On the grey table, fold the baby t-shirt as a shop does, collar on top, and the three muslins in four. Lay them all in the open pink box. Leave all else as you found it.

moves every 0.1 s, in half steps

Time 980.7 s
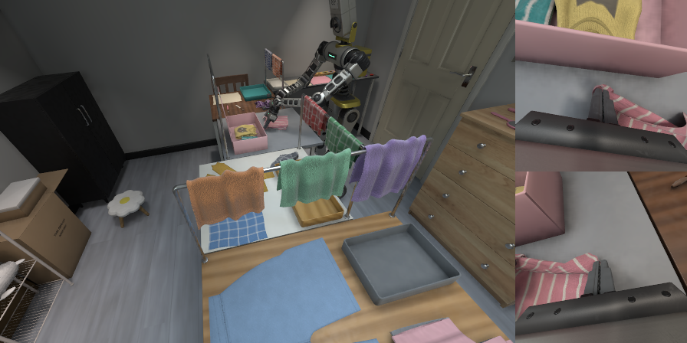C539 R504696669434573486480500598002e592649728 L501696619451587494488500599001e590635588

hold
hold
hold
R500498500500500500524 L501502498500500500525
hold
hold
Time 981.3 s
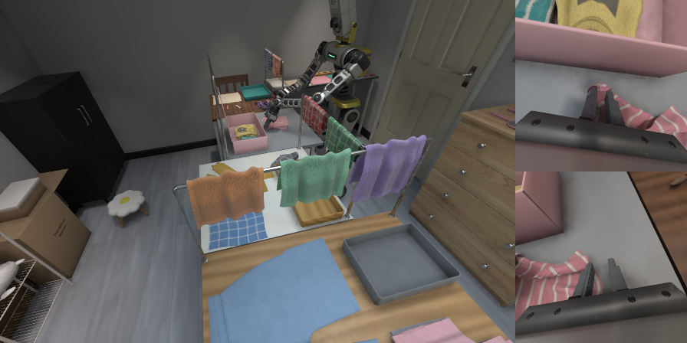C539 R504696670433573486480500598026e592649728 L501697618451587494488500599026e590635587

hold
hold
hold
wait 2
L500498500
R500494500 L500492500
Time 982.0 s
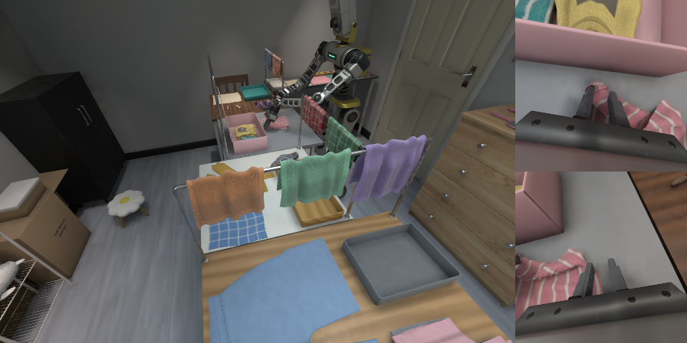C539 R504696670434573486480500598026e592649728 L501696619451587494488500599026e590635587

R502484501501500498500 L500482500500502500500
R504470500501500494500 L503468499499502497500
R507460499503500490500 L504456497500502496500
R512458499504500488500 L506454496501502494500e491486478
R516458499503502486500 L509456496501504494500
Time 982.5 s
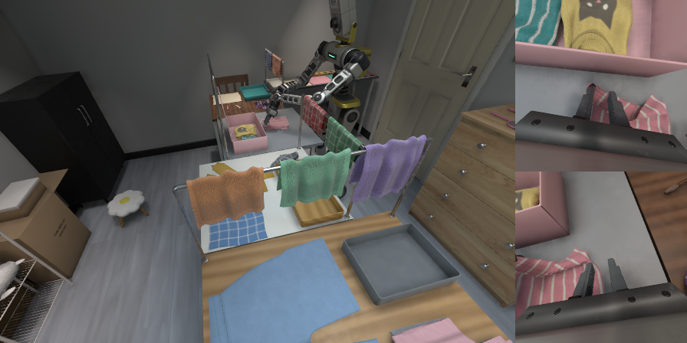C539 R506686670439579488480500598026e589647729 L502686618453588495490500600026e589634583

R521460499504502484500e479486505 L516460495501504494500
R525464499504502484500 L522462493499504493500
R532468498501504485500 L528464489500506491500
R537468498501504485500 L536466487500506491500
R542470497504506484500 L545470482500506491500
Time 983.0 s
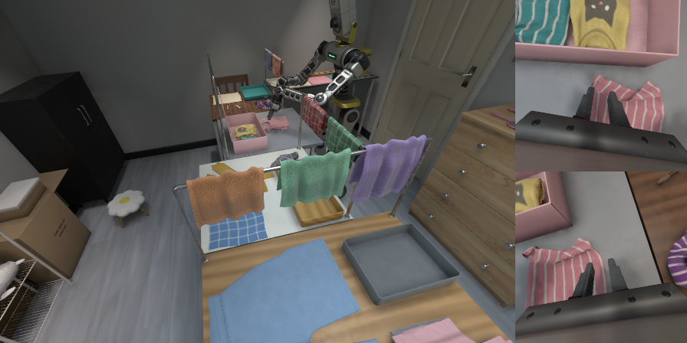C539 R515676669451587491483500599026e586645730 L510676616460592498496501600026e590632576

R545472496504508484500 L549474482501506489500
R551476497502508483500 L556478479501508489500
R555478498502508483500 L561482477499510488500
R555484497502508483500 L561486477499508488500
R551490497501510485500 L556490479501508489500
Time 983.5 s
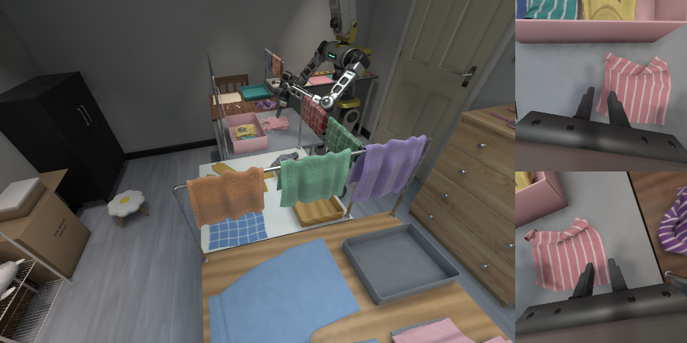C539 R529670669465594496491500600026e585646727 L526670610469595501503500600026e597634565

R538494499501508489500 L542496483500506491500
R523498498501504494500 L526498488
R510500498 L513500497499502497500
R503500499501500498500 L503500499
hold
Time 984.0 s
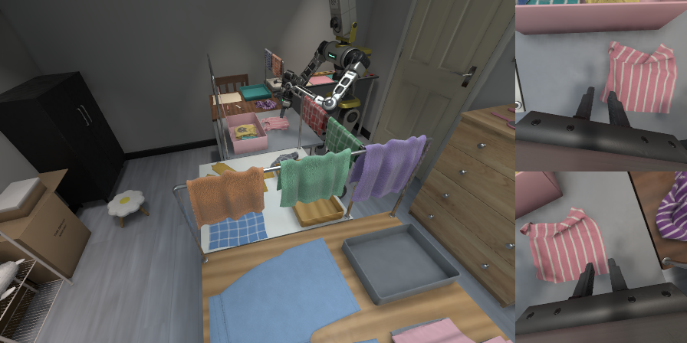C539 R534670668469595498494500600026e586647725 L531670608472596501506500600026e600634561

R500500500
L497500501
L488504505501498503500
L477510511500496504500
L461518514501496507500
L451526518501496512500
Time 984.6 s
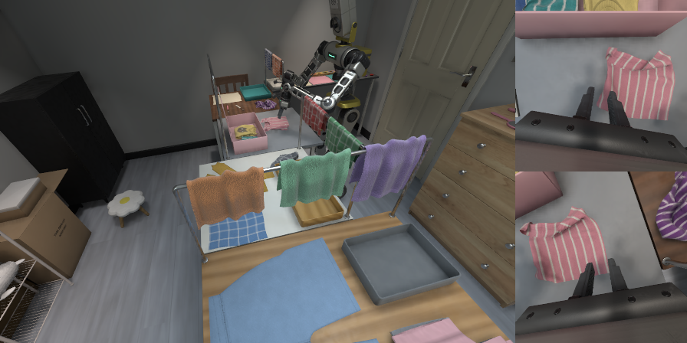C539 R534670668469595498494500600026e586647725 L526672610469595501504500600026e598635565

L448532519501494512500
L449534517501494512500
L451536513500494513500
L456538511500494513500
L466534510500496509500
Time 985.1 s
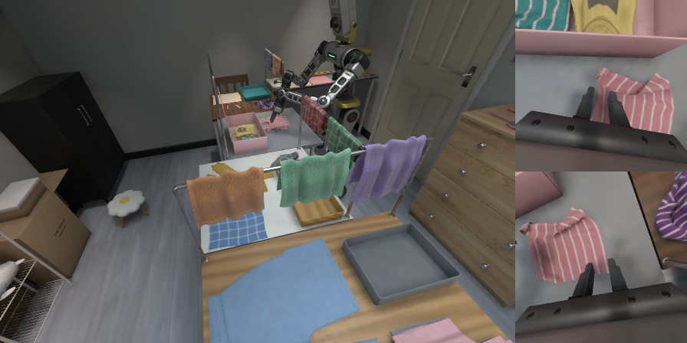C539 R534670668469595498494500600026e586647725 L512682614459591499498500600026e594636573

L478526504499498506500
L489512504
L497504501
hold
hold
R500500500500498500500 L503498499500502500500
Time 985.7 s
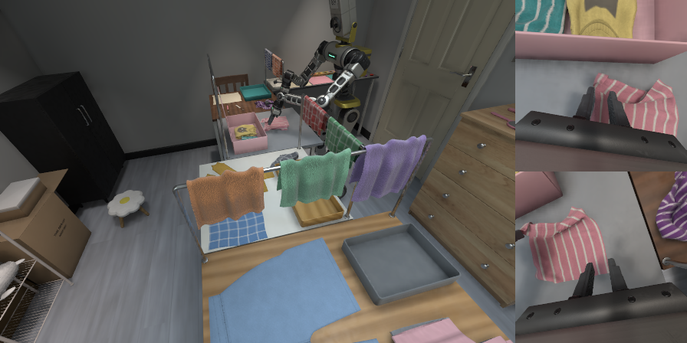C539 R534670668469595498494500600026e586647725 L509685615456590499498500600026e594636576

R500502500503494499500 L504496500498504499500
R503502499503490499500 L507496499496508498500
R504504500504486500500 L509492496495514497500
R504506500505480498500 L513490496494518495500e497488480
R504508500508474497500 L517488497492524494500
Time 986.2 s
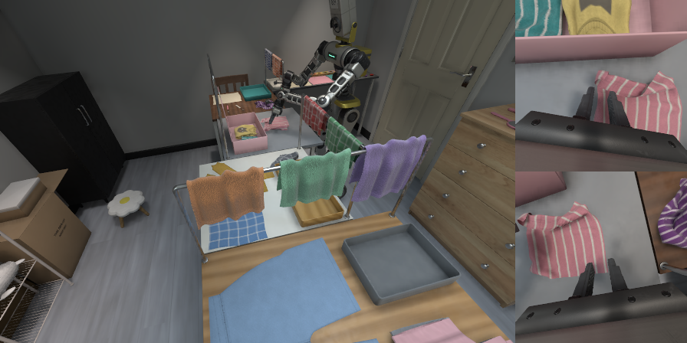C539 R535671668470595498482497598026e586646727 L512683614458591500508504600026e594635573

R507510499509470496500 L520488497489528495500
R507510499511468496500 L522488496489530495500
R507510499510466498500 L522488496490532493500
R507510499508466497500 L522488496488534492500
R509510500509468496500 L523490498488534494500
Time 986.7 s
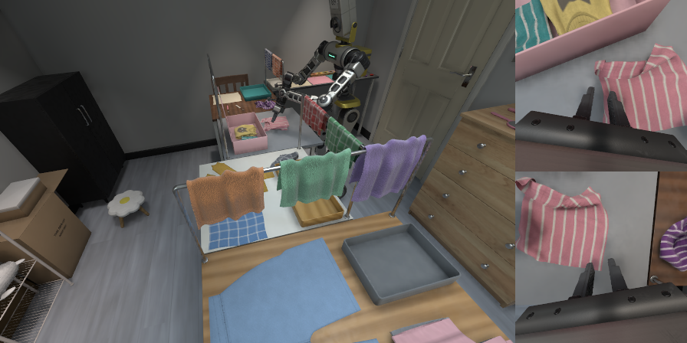C539 R537673668473596498453489587026e584643730 L518680613464593502537513592026e594632567

R506512501509468496500 L523492498489534495500
R506512501508468497500 L523494498490534493500
R507512499508468497500 L523496498490532493500
R507512499508468497500 L521498502491534495500
R507512499506470496500 L520500501491534495500
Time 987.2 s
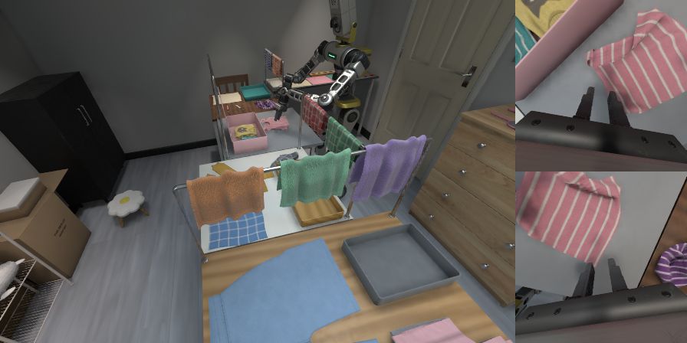C539 R539677668477597498428484568026e582641732 L524679613470595503566518573026e594630563

R507512499506470496500 L521500502491534495500
R506512501506470496500 L521502502491534495500
R506512501506472496500 L521504502491534495500
R506512501506472496500 L521506502493534496500
R509512500505472498500 L521508502494534495500
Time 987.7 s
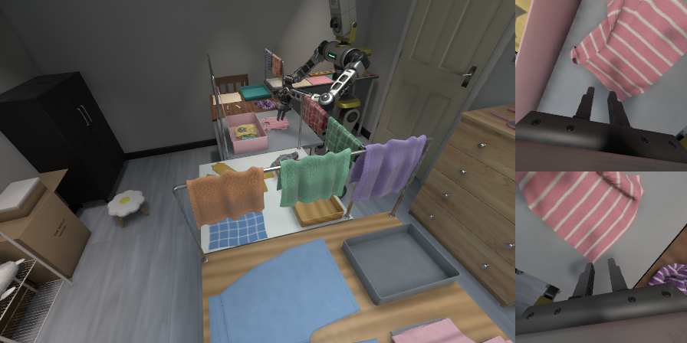C539 R541680668481598498412483544026e580639734 L530679613475597504586520546026e594628560

R507512499505472498500 L521508504492534494500
R506512501504472496500 L519508503491534495500
R506514501504472496500 L521512502493534496500
R506514501505474498500 L521514502493534496500
R506514501505474498500 L521514504494534495500
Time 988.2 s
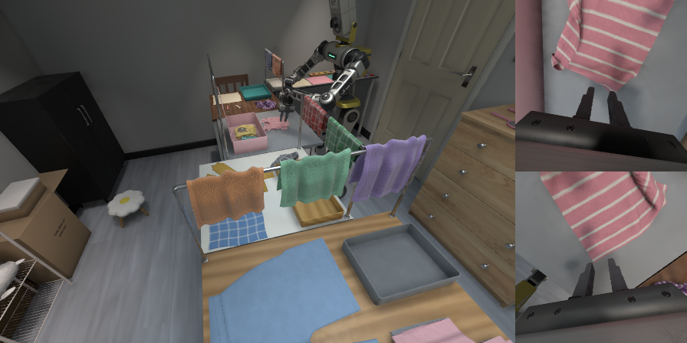C539 R543684668483599498403484518026e579637735 L536682614481598504597518514026e595627558

R506514501504474496500 L520514505494534495500
R506514501504476496500 L519518503494534495500
R504512500504478497500 L517516502494530495500
R504510500502482496500 L514516503495526497500
R504508500501486498500 L512512504496522498500
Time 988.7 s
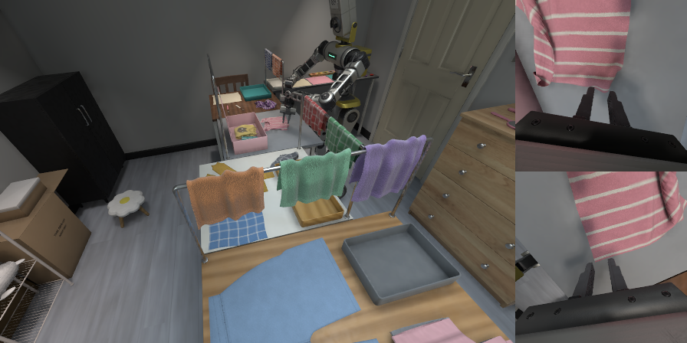C539 R544687668487599499401487495026e578636736 L541687615486599503598514483026e594626558

R504506500501488498500 L510510503497516496500
R503504499501492498500 L506508501499510497500
R500504500500496500500 L504504500500506500500
R500502500 L503502499
hold
